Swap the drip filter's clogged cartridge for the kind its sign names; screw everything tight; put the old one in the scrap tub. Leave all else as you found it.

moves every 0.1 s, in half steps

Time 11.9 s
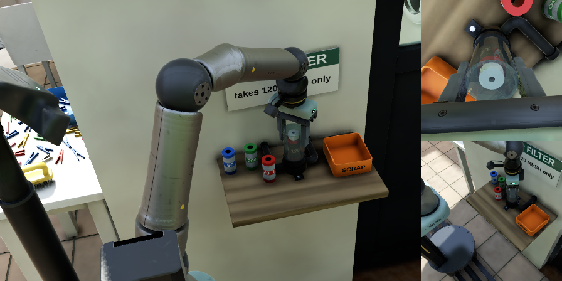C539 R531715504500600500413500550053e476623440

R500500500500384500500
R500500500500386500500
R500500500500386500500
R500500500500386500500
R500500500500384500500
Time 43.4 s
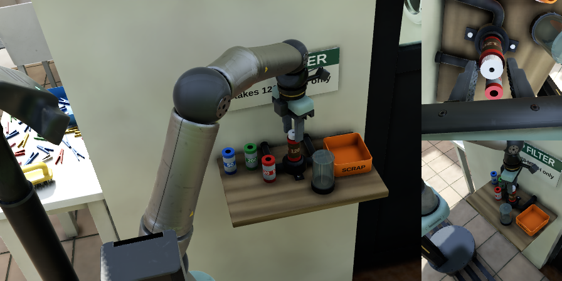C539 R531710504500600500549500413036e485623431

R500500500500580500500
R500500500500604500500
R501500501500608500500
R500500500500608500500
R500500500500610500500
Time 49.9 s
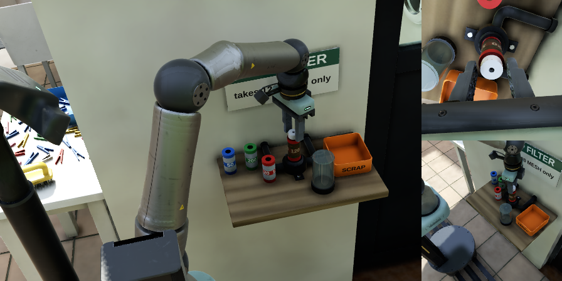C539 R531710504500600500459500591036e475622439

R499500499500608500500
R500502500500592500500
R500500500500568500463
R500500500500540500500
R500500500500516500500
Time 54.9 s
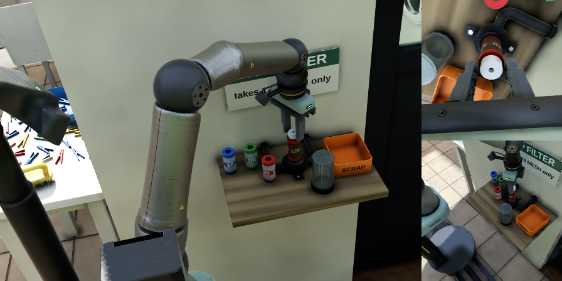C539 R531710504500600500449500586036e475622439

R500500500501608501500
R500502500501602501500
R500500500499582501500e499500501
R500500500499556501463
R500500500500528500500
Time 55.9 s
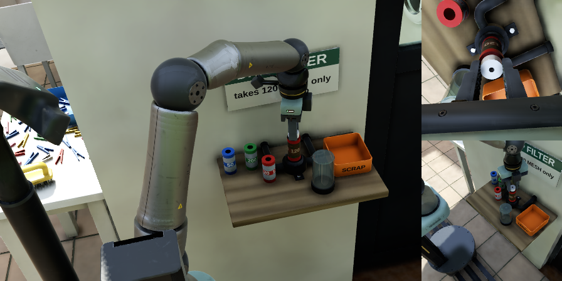C539 R531710504500600500514500599025e474622440

R497500500501386499500
R497500500501384499500
R499500499500382500500
R499500499500382500500
R499500499500384500500
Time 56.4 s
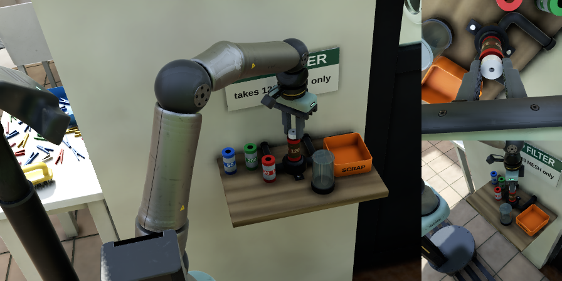C539 R531710504500600500425500566025e476622438

R499500499500386500500
R499500499500384500500e515502489
R499500499500384500500
R499500499500384500500
R500500500500384500500
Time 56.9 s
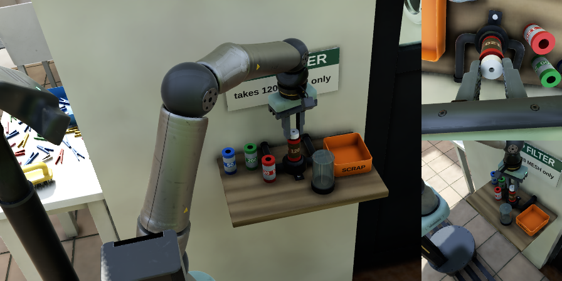C539 R531709504500600500412500452025e479622435

R500500500500384500500
R500500500500386500500
R500500500500386500500
R500500500500384500500
R500500500500384500500e516502485
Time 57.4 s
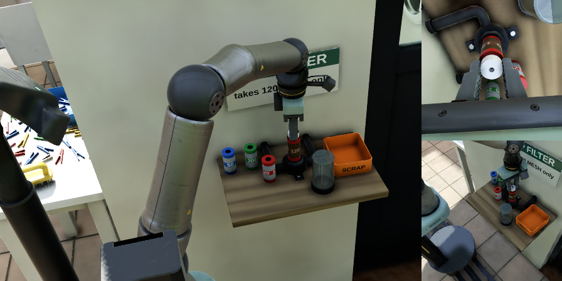C539 R531709504500600500503500400025e482623433

R500500500501400499500
R500500500500444500500
R500500500500482500500
hold
hold
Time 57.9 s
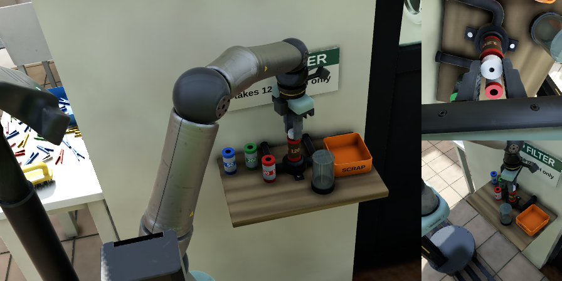C539 R531709504500600500549500413025e484623431

R500500500500500500511
hold
hold
hold
R500500500500516500500
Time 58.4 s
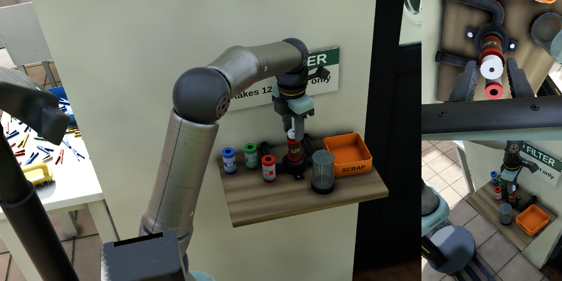C539 R531709504500600500547500412036e484623431

R500500500500560500500
R500500500500598500500
R500500500500612500500
R500500500500614500500
R500500500500616500500
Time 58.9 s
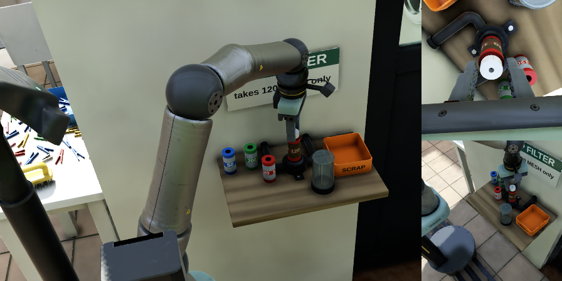C539 R531709504500600500456500410036e481622434

R500500500500616500500
R501500501500614500500
R500500500500614500500
R500500500500614500500
R500500500500614500500
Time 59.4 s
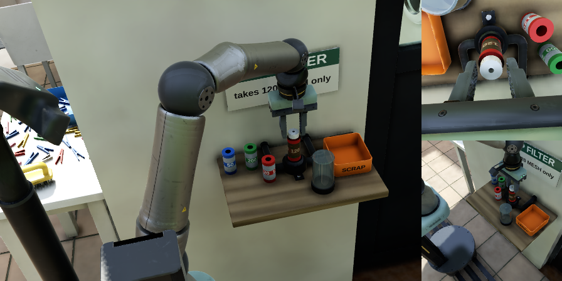C539 R531709504500600501400500499036e478622436

R500500500499616501500
R500500500499616501500e497500506
R500500500500614500500
R501500499500606500500
R500500500500584500500
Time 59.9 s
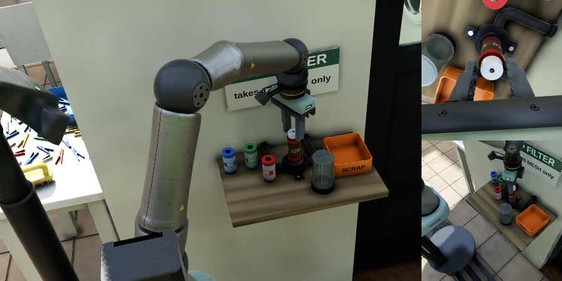C539 R531709504500600500449500586036e476622438

R501500501500558500463
R500500500500528500500
hold
hold
R500500500500486500500
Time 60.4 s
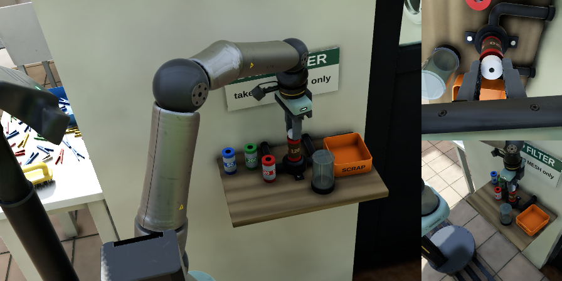C539 R531709504500600500465500594025e475622439

R500500500500444500500
R500500500500408500500
R500498500500396500500
R500498500500394500500
R500498500500392500500
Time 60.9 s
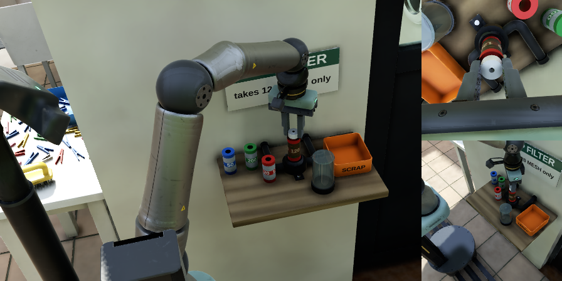C539 R531709504500600500405500532025e477622437

R500498500500392500500
R500496500500394500500
R500496500500392500500e512502487
R500496500500392500500
R500496500500394500500
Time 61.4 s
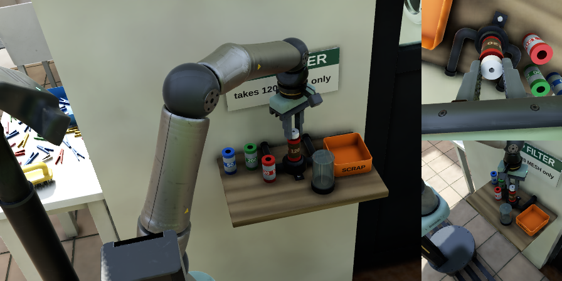C539 R531709504500600500418500443025e480622435

R500496500500394500500
R500494500501392501500
R500494500501392501500
R500494500501392499500
R500494500501392499500
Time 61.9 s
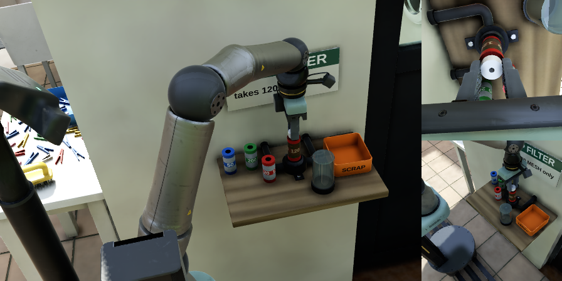C539 R531709504500600500517500401025e482623433

R500494500500406500500
R500496500500448500500
hold
hold
R497480497500504500500
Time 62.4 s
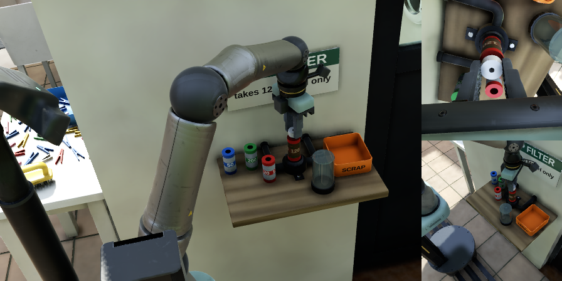C539 R531708504500600500548500412025e483623432

R495462493500512500500
R491468478500534500500
R484488464499560501500
R477500451500580500500
R474510443500592500500
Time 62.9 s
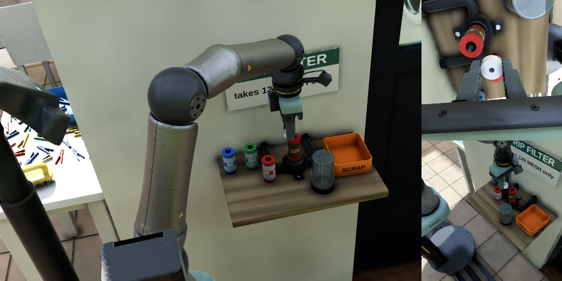C539 R527703495500600500498500400025e475619427

R472514439499600501500
R473514440499600501500
R475512442500596500500
R476516446500588500500
R481536458499568501500
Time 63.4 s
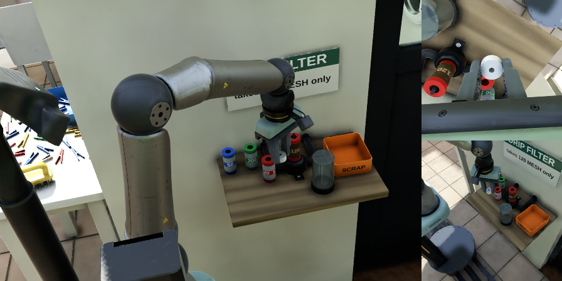C539 R520707480500600501425501434025e461616419

R486558474499546501500
R495578487500524500500
R498590496
R500590500e550510522
R500578500
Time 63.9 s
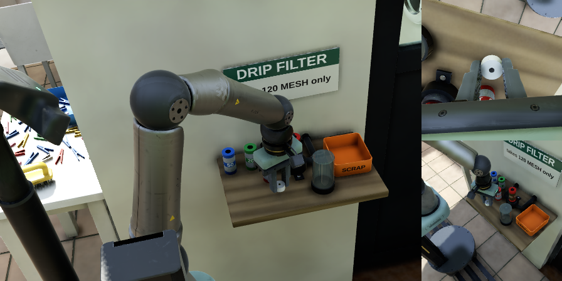C539 R519730476499600500412500452025e468617422

R500558500
R499536501
R500516500
R500504500
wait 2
R500502500500500500512
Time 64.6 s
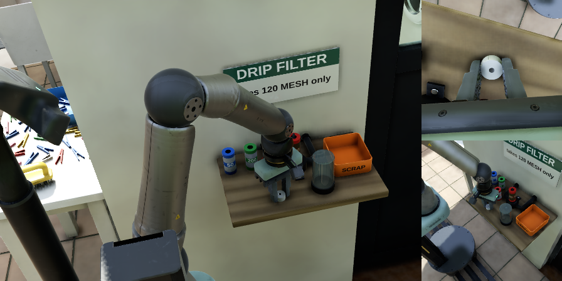C539 R519737476500600500412500452025e474618425

hold
hold
hold
R500486500
R500460500
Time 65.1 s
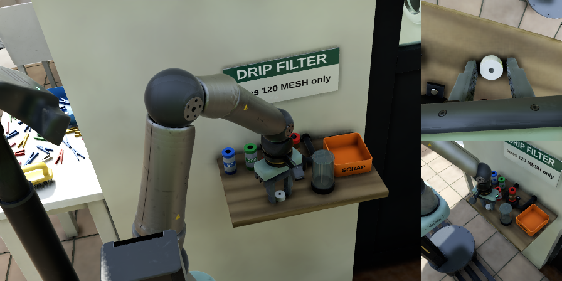C539 R518736476500600500412500452037e473618425

R501432499
R501414499
R500408500
R499412501
R505424510499504501513
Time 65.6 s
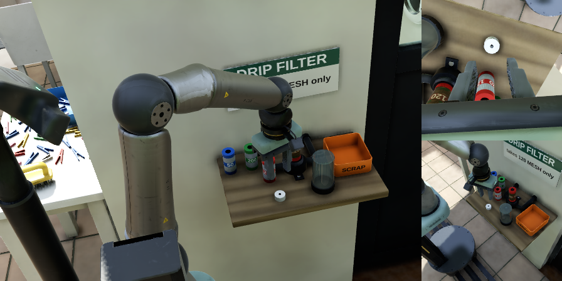C539 R519713476500600501412500452037e461615419

R512440525499510501500
R522460547500516500500
R528480564500522500500
R534494575500528500500
R536498579500530500500
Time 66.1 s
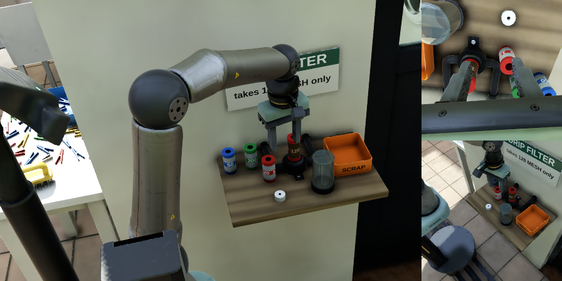C539 R525704490500600500405500468050e469617424

R531508572500526500500
R527526560500522500500
R519542539501514499500e542520528
R508554518501506499500
R503550503
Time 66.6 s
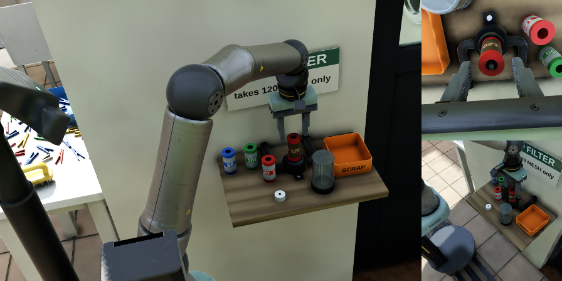C539 R531712503500600500401500485050e482623434

R499538501
R499524499
hold
R500500500
hold
hold
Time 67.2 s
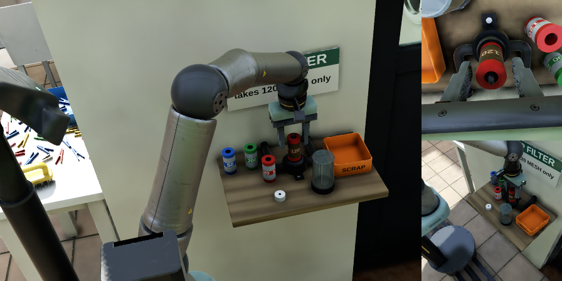C539 R531718504500600500401500485050e483624435

R500500500500500500479
hold
hold
hold
R500484500
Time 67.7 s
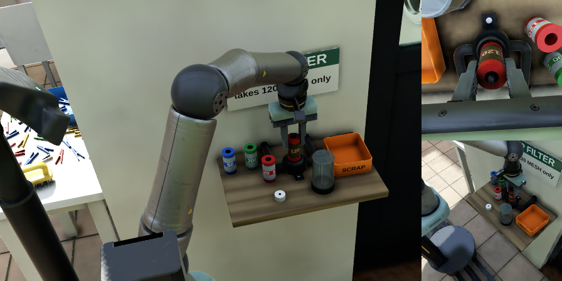C539 R531717504500600500401500485032e483624435

R500454500500500500496
R500422500
R500404500
R506404500
R513420501
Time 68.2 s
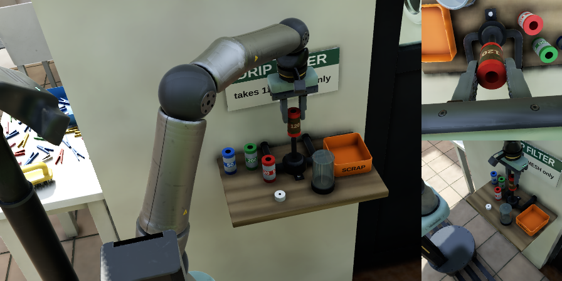C539 R532695504500600500401500485032e479621432

R530456500
R551498501
R574530503
R586550503
R592556503
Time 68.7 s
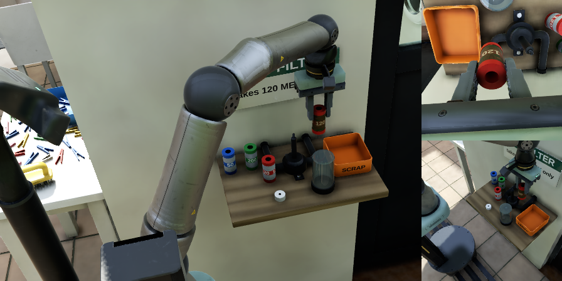C539 R547697504499600500401499485032e488626437

R593556502e572544522
R579550502
R559538500
R531522502
R511510500
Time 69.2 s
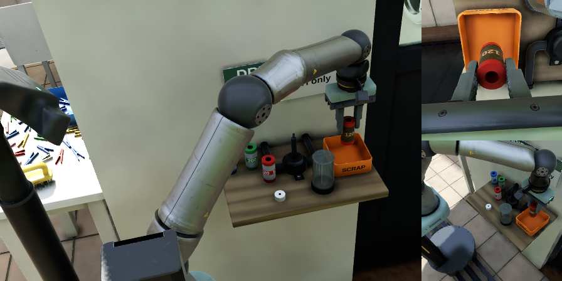C539 R566709505500600500401500485032e503636442

R503502500
hold
hold
R500526500
R500552500
R500562500
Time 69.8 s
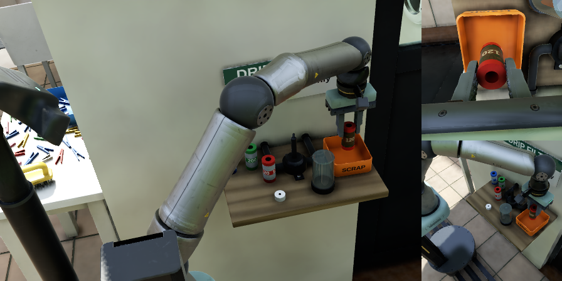C539 R566715505500600500401500485032e504637442

R497558500
R497548500
R500532500
R500514500
hold
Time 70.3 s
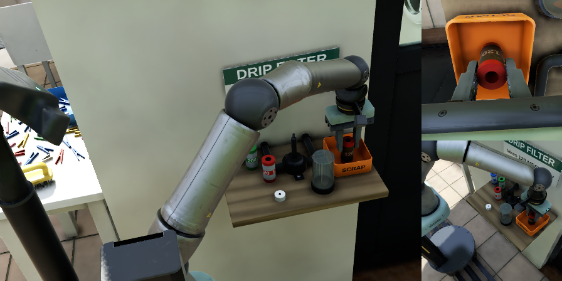C539 R566726505500600500401500485032e506639443

hold
R500502500500500500514
hold
hold
hold
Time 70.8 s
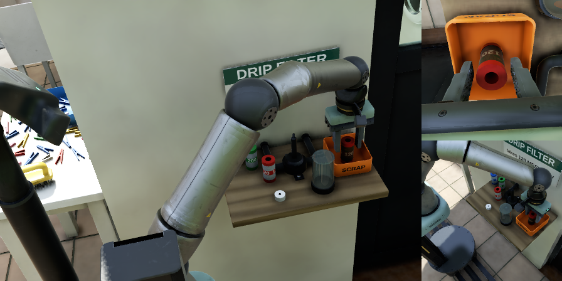C539 R566726504500600500401500485046e506639443

R500484500
R500458500
R499434501
R499420501
R487426496499502501504
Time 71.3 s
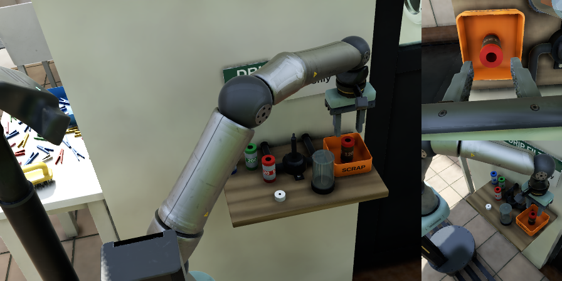C539 R566711505500600500401500485046e503636442

R467442491
R444464490500502500500
R424482485500504500500
R411494481500504500500
R404498477500504500500
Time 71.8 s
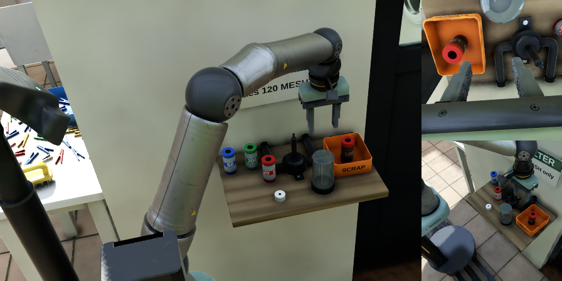C539 R547704500500600500401500488050e489626436

R400498479500506500500
R400498479499506501500
R404500480499504501500
R410500480500504500500
R424512485
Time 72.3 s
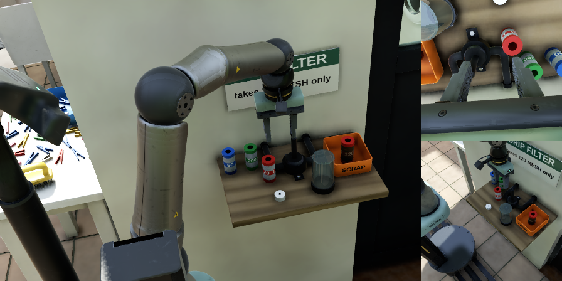C539 R520704495501600500400501493050e470618426

R446534488500502503500
R467548494
R486546498
R496534499
R501516499
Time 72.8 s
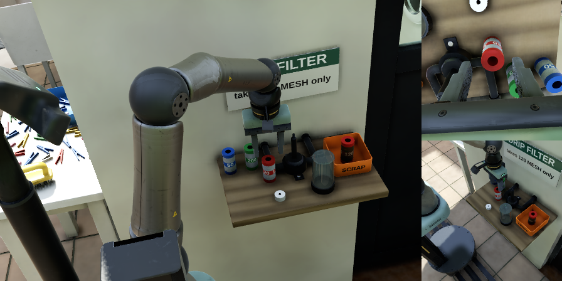C539 R514714493499600500400499493050e467617426

hold
hold
hold
R497520506
R496538510e525506512
R499544507
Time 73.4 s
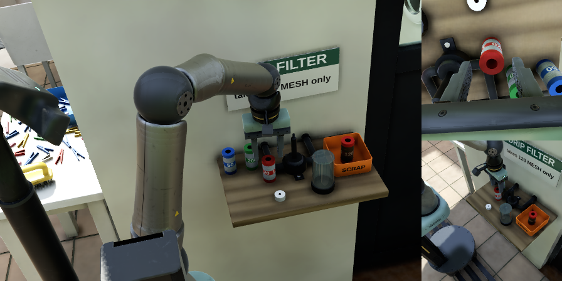C539 R513719495499600500400499493050e470618427

R501540501
R499532501
R500524500
R500512500
hold
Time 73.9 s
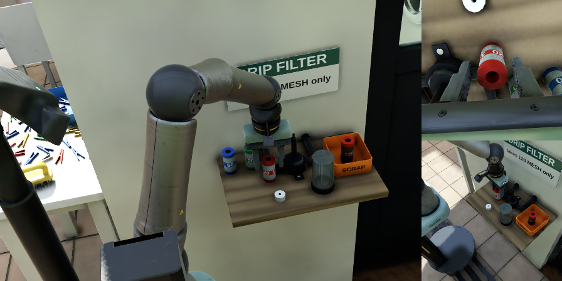C539 R514727495499600500400499493050e474619430

hold
hold
R500500500500500500479
hold
hold
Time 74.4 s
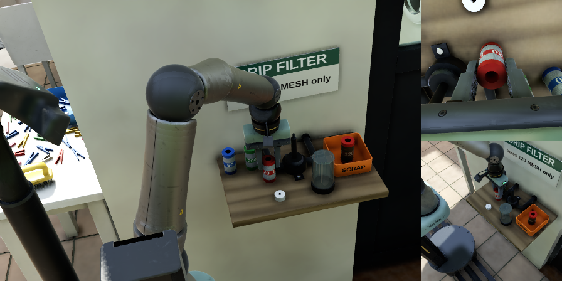C539 R514727495499600500400499493033e474619430

hold
R500496500
R500472500500500500495
R500442500
R501418499
R501404499
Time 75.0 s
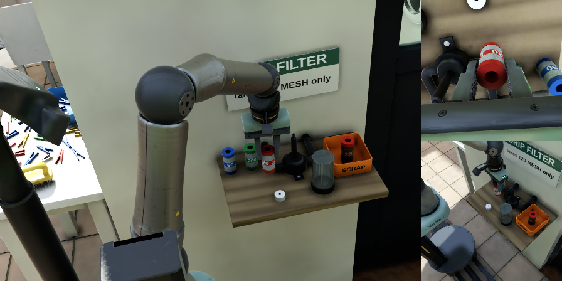C539 R514715495500600501400500493033e469617426

R501404501
R506414503499496499500
R522434512500482500500
R541452521500466500500
R562474530500450500500
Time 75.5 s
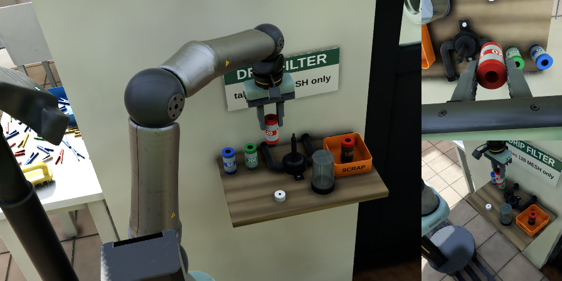C539 R518694497500600500402500480033e467617425

R571490535500440500500
R559506530500450500500
R536514520500468500500
R514510508501486499500
R504504504501496499500
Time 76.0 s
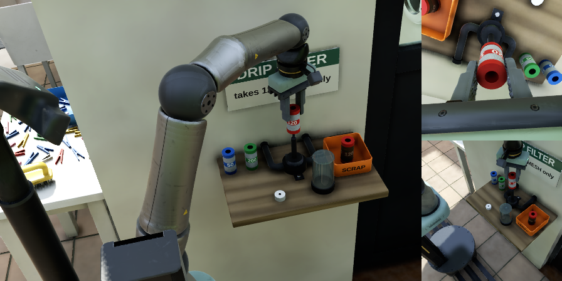C539 R531694504499600500416499445033e479621432

hold
R500500500
R499502499
R500518500
R500538500
